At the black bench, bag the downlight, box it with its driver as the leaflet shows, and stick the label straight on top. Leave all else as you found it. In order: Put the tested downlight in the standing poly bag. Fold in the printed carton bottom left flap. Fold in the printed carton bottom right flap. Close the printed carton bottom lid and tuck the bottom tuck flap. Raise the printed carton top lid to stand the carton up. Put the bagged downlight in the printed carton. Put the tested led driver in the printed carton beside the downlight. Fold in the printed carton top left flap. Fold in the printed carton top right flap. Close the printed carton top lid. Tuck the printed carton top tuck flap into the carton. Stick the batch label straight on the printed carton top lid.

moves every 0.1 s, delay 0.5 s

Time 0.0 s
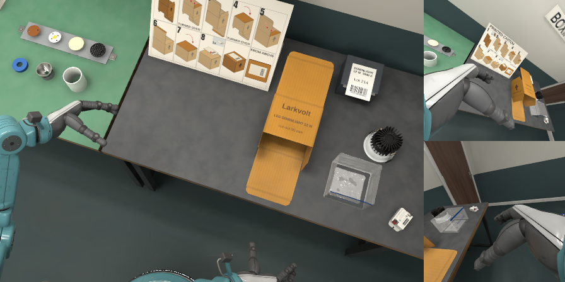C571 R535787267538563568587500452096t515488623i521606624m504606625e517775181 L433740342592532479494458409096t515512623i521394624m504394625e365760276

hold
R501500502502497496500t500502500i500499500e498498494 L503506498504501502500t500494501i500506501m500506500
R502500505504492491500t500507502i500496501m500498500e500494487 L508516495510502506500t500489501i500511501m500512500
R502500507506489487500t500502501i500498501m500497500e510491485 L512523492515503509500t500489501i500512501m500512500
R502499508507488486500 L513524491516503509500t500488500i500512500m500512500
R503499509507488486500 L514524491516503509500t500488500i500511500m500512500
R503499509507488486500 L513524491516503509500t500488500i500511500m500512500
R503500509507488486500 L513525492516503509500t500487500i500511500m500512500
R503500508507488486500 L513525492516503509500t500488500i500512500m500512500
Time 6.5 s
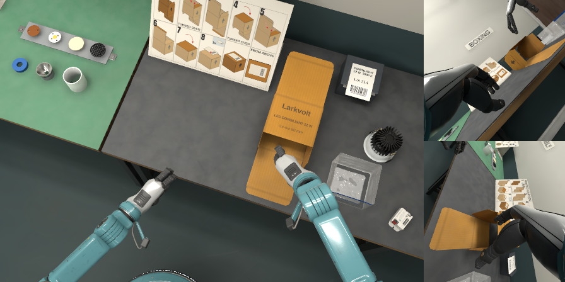C571 R550774322530593522441500581096t515491624i521603625m504603625e575727225 L465806322542574552453567442026t515474624i521433625m504433625e381782233

B499482507
B499473511
L502500500 B499465514
B499458517
B499452519
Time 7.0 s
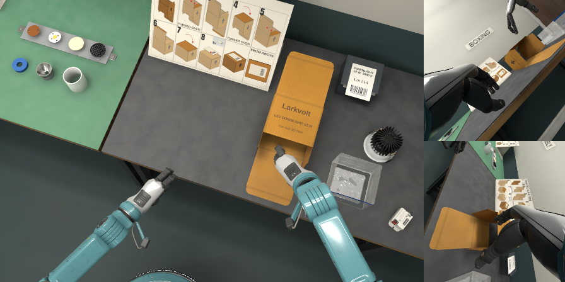C571 R550774322530593523441500580096t515491624i521603625m504603625e577727226 L465806322542574552453567442026t515474624i521433625m504433625e382782233

B499446522
B499440524
B499436525
B499433526
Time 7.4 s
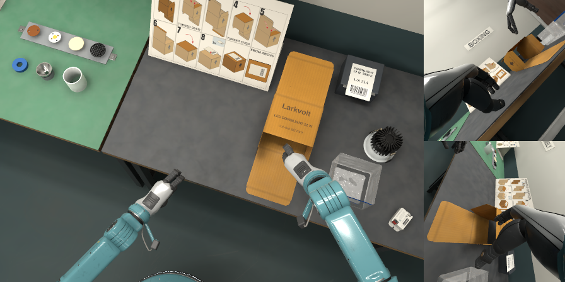C571 R558774324529593524438500578096t515491624i521603625m504603625e590727229 L473806320540574554456567440026t515474624i521433625m504433625e395782228

B500432528
B500431529
B499430528
B499431527
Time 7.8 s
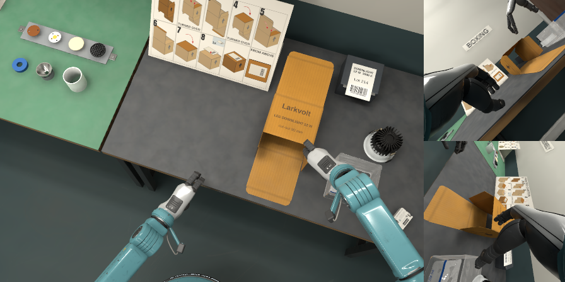C571 R574774328528593526433500574096t515491624i521603625m504603625e614727236 L490806319536574556460567438026t515474624i521433625m504433625e419782221

B499433527
B499437526
B499441524
B499446521
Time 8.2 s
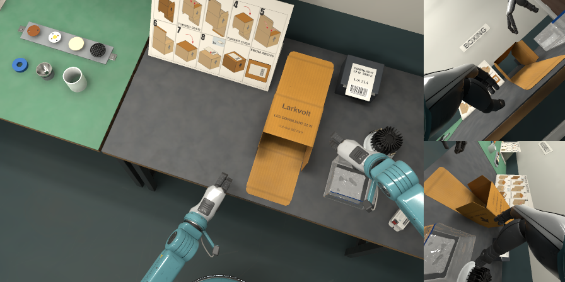C571 R594774335525593528427500568096t515491624i521603625m504603625e641727246 L510806318531574559465567434026t515474624i521433625m504433625e448782215

B499452519
B500459517
B500466514
B499474511
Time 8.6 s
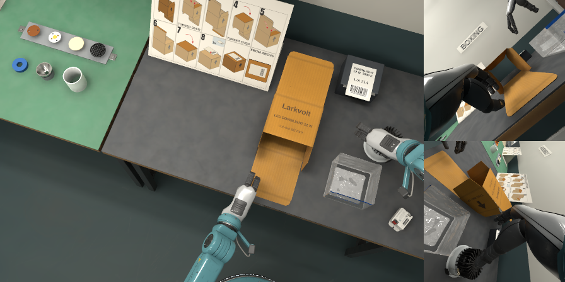C571 R612774343523593530421500562096t515491624i521603625m504603625e665727258 L530806320526574562470567432026t515474624i521433625m504433625e475782212

B499482507
B499491504
hold
hold
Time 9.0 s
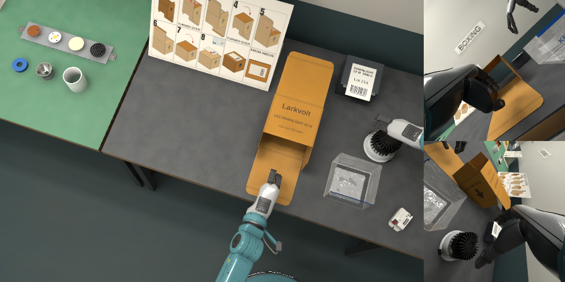C571 R624774349521593531418500557096t515491624i521603625m504603625e680727267 L543806322523574563474567430026t515474624i521433625m504433625e493782211

hold
hold
hold
hold
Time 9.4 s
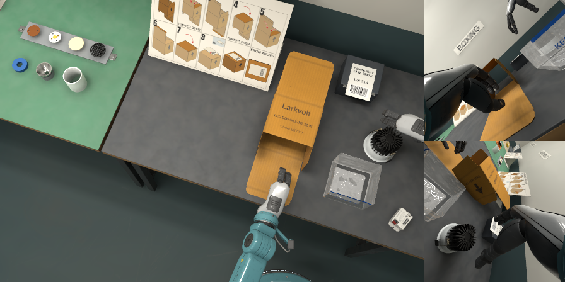C571 R627774351520593531417500556096t515491624i521603625m504603625e684727269 L548806322521574563476567430026t515474624i521433625m504433625e498782210

hold
R500520501
R500539502
R499546501
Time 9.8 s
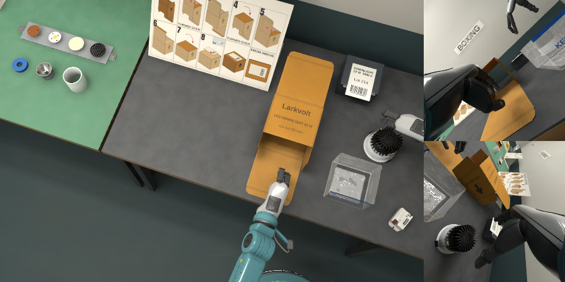C571 R627774351521593531417500556096t515491624i521603625m504603625e684727269 L547806322521574563476567430026t515474624i521433625m504433625e498782210

R499541501
R499535500
R500530500
R500522500
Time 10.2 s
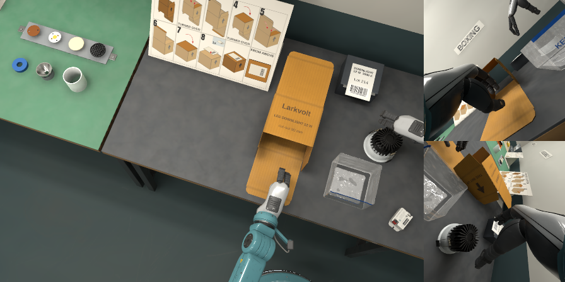C571 R627782352521593531417500556096t515491624i521603625m504603625e683730269 L547806322521574563476567430026t515474624i521433625m504433625e498782210

R500515500
R500507499
R501503499
hold
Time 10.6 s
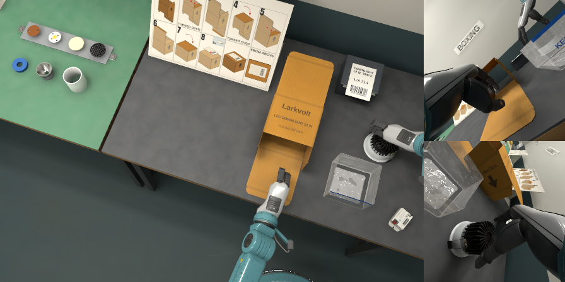C571 R627797352521593531417500556096t515491624i521603625m504603625e680736269 L547806322521574563476567430026t515474624i521433625m504433625e498782210

hold
Rt500506500i500494500m500495500
Rt500512500i500488500m500489500
Rt500512501i500488500m500488500
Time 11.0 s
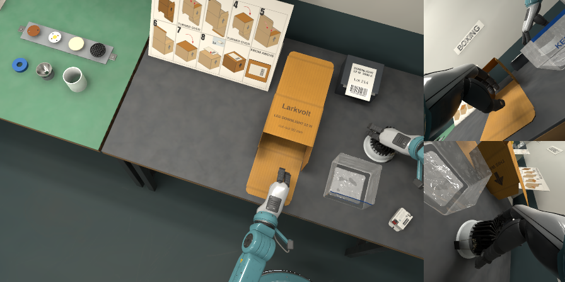C571 R627802352521593531417500556096t515491624i521603625m504603625e679738269 L547806322521574563476567430026t515474624i521433625m504433625e498782210

Rt500497500i500490500m500488500
Rt500499500i500498501m500501500
Rt500514502i500492501m500501500
Rt501530502i499486501m500497500
Rt501528501i499484500m500494500
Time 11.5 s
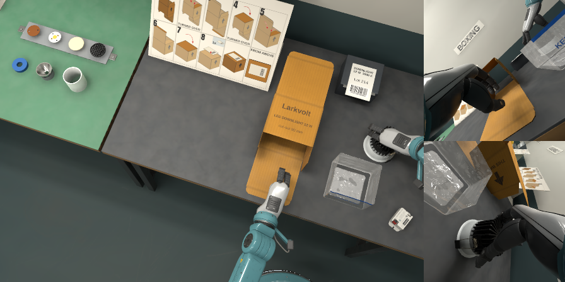C571 R627802352521593531417500556082t515498626i521594625m504596625e679738269 L547806322521574563476567430026t515474624i521433625m504433625e498782210

Rt501525499i499478499m500490499
hold
hold
Rt501525499
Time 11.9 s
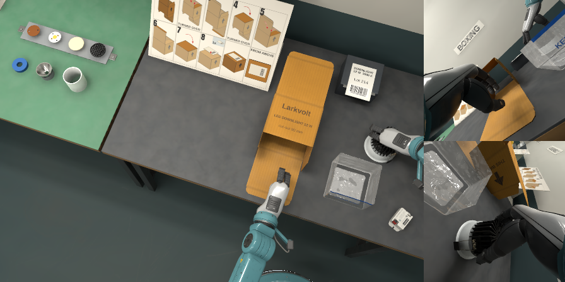C571 R627801352521593531417500556075t515501626i521591626m504593625e679738269 L547806322521574563476567430026t515474624i521433625m504433625e498782210

Rm501493500
R499492500
R499478499
R496462497500503500500
R490452491500507500500
R486449487500510500500
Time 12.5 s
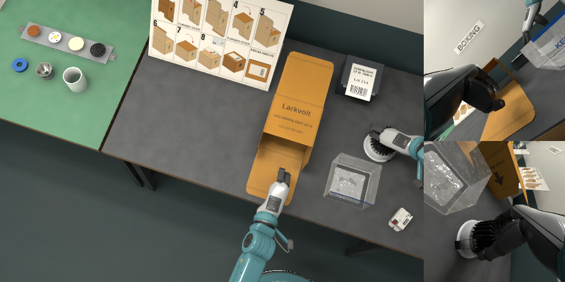C571 R627802352520593532417499556073t515503626i521590626m504591625e679738269 L547806322521574563476567430026t515474624i521433625m504433625e498782210

R484452484500511500500
R480460481499511500500
R476472476499511500500
R471484471500511500500
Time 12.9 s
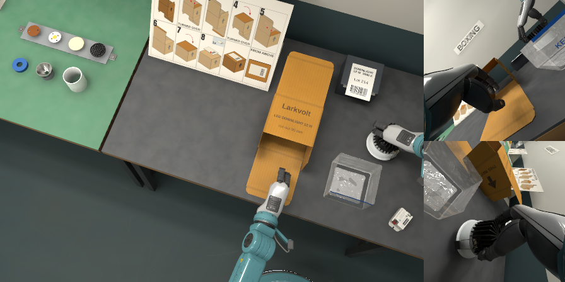C571 R625788350522593530420500560073t515503626i521590626m504591625e682733269 L547806322521574563476567430026t515474624i521433625m504433625e498782210

R466496467500511500500
R466503467500510500500
R470506471500508500500
R477506476500506499500e480516510
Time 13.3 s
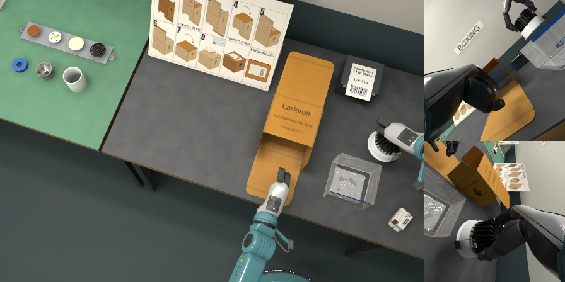C571 R617771341527593526430500572073t515503626i521590626m504591625e681732271 L547806322521574563476567430026t515474624i521433625m504433625e498782210

R483505482500504499500e484511508
R489503488500503500500
R494502494
R497500497499500500500
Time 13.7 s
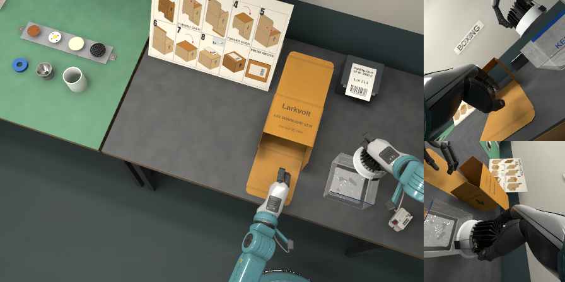C571 R604771328530593522441499581073t515503626i521590626m504591625e672740276 L547806322521574563476567430026t515474624i521433625m504433625e498782210

hold
hold
hold
R499510498
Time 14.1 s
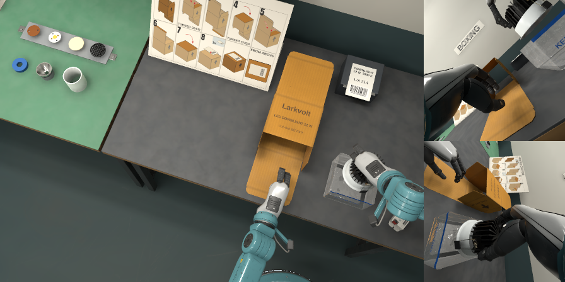C571 R599773322531593521445499584073t515503626i521590626m504591625e667744278 L547806322521574563476567430026t515474624i521433625m504433625e498782210

R498520495
R498527496
R499529498
R500533500
R500535499
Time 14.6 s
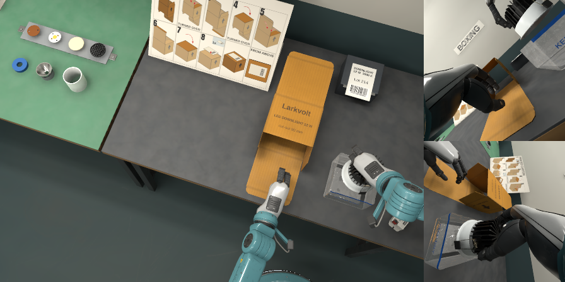C571 R598773322531593521445500584073t515503626i521590626m504591625e667745278 L547806322521574563476567430026t515474624i521433625m504433625e498781210

R500533499
R499529499
R499520500
R500513500
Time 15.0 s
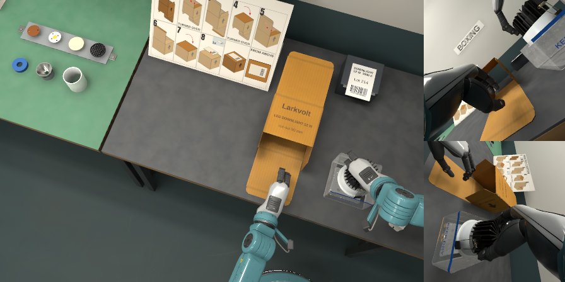C571 R598784321531593520445500584073t515503626i521590626m504591625e667748275 L547806322521574563476567430026t515474624i521433625m504433625e498781210

R501506500
R500503500
hold
hold
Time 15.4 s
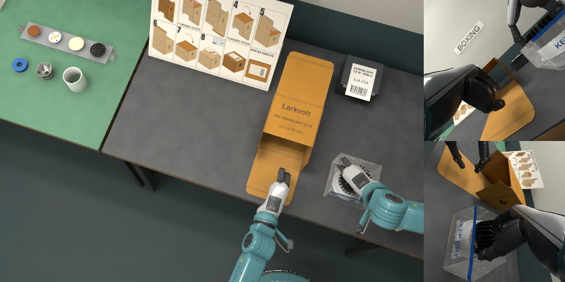C571 R598799321531593520445500584073t515503626i521590626m504591625e666753270 L547806322521574563476567430026t515474624i521433625m504433625e498782210

hold
Rt501513501i500490501m500496500 L496500520
Rt500501500i500500501m500499500 L493500538
Rt500499500i500501500m500501500 L494499531
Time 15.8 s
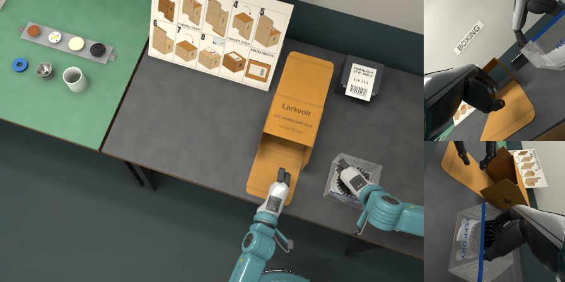C571 R598801321531593521445500584073t515503626i521590626m504591625e666754270 L547806322521574563476567430026t515474624i521433625m504433625e498781210

Rt500498500i500501500m500502500 L497500511
Ri500502500m500503500
R500498499t500499500i500502500
R500486500e501494507 L500500500
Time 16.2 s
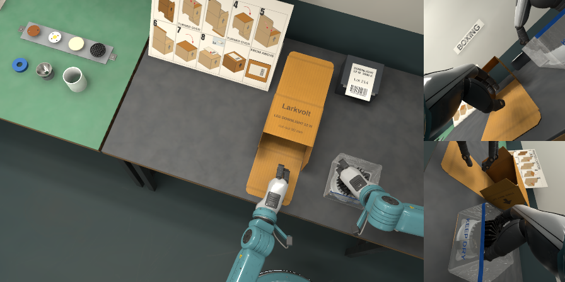C571 R598801321531593521445500584074t515502626i522591626m504591626e666754270 L546806330521574563476567430026t515474624i521433625m504433625e498781218

R499472501500501501500i500502500m500502500e501491510
R495469504500503503500t500498500i500504500m500505500e497493511
R490474508500506506500t500497499i500504499m500504500
R484480513500509510500t500497499
